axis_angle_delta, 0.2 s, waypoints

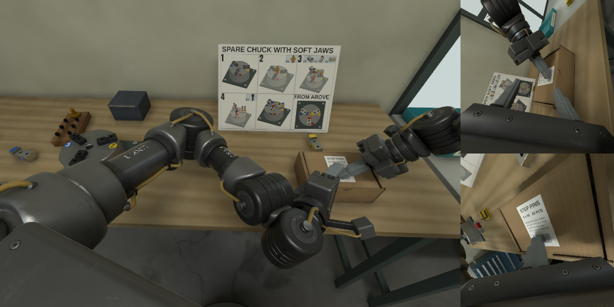R 550 -128 89, -10 56 -82, 15 -81 -57, 0. L 460 -85 146, 90 -35 -26, -32 -12 -94, 66. Base. Head 22 47. Camera 123 29 528, 64 25 -73, 37 -93 0

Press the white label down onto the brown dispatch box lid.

right position: 0.0 0.0 -0.5; rotation: -0.16 0.94 0.30 0.2; gripper: 0.0
left position: 0.1 0.0 -0.1; rotation: -0.16 -0.64 0.75 0.1
base: 0.0 0.0 0.0
